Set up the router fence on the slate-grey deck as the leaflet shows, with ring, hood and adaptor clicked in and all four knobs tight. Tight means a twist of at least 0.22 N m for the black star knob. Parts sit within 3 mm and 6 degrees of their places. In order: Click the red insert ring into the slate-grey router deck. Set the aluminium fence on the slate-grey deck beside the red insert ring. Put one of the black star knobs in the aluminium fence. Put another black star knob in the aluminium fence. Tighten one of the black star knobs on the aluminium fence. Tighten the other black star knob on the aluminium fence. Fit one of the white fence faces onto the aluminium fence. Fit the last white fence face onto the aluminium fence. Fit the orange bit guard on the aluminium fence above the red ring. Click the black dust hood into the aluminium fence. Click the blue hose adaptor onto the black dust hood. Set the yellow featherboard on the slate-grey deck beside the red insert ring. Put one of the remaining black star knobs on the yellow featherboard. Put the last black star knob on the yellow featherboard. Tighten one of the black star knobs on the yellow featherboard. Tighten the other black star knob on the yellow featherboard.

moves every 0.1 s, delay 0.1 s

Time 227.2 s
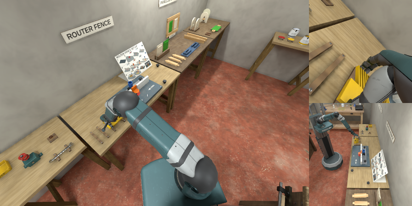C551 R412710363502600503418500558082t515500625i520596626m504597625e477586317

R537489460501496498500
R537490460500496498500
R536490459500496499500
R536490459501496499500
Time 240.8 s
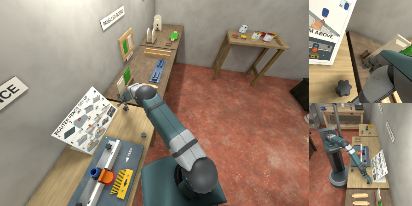C551 R436709412500600499444501583072t515488623i515606624m506543574e493598334

hold
hold
hold
hold
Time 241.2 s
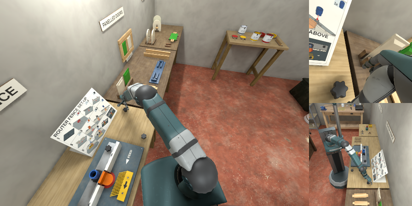C551 R436709413500600499444501583072t515488623i515606624m506543574e493598337

R496504499t500504501i500492502
R493506496500499500500t500512502i500482502
R494511496t500511501
R497512499t500513500i500488500
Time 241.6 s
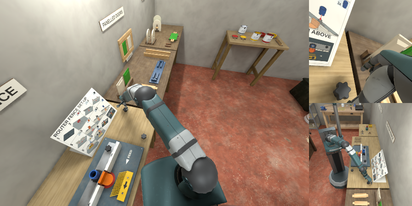C551 R435711412500600499443501582058t515495625i515593626m506543574e492599337

R499509499t500510500i500496500
R500503499t500510500i500496500
Rt500505500i500497500
Rt499500500i500501500
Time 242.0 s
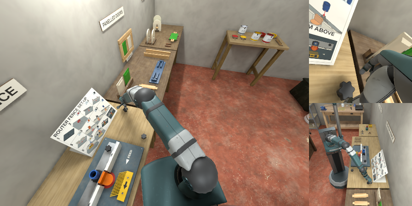C551 R434714411500600499443501582042t515508625i516585626m506543574e492602337

R500500501t500507500i500492500m500500499
R500503500t500501500i500498500m499500500
R500512499t501513499i501486499m500500498
R500520498t500499500i500503500m500500501
R500523499
